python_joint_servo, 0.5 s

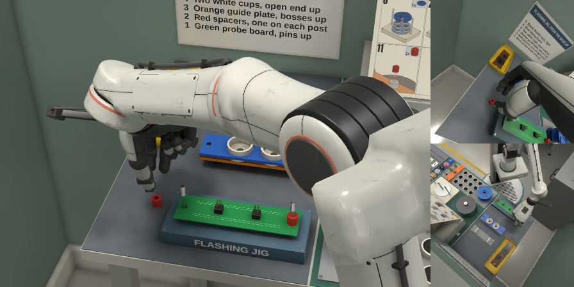R joints 2 14 102 -56 56 63, 663 -117 74, -1 -1 -100, 57 -82 0, 28, tips 21 42 177, 34 91 178, 9 91 178, -14 57 94, -31 55 85. Torso joints 366. Base. Camera -105 412 892, 58 -51 -63, -68 -74 -3
arm.servo_j([0.035, 0.253, 1.780, -0.978, 0.975, 1.092])
arm.gripper.move(0.028)
arm.move_thumb(0.021, 0.042, 0.177)
arm.move_index(0.034, 0.091, 0.178)
arm.move_middle(0.009, 0.091, 0.178)
arm.move_ring(-0.014, 0.057, 0.094)
arm.move_little(-0.031, 0.055, 0.085)
torso.move(0.366)
base.move(0.000, 0.000, 0.000)

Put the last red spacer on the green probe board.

arm.servo_j([0.035, 0.262, 1.811, -0.992, 0.928, 1.150])
arm.move_thumb(0.022, 0.042, 0.176)
arm.move_little(-0.030, 0.056, 0.084)
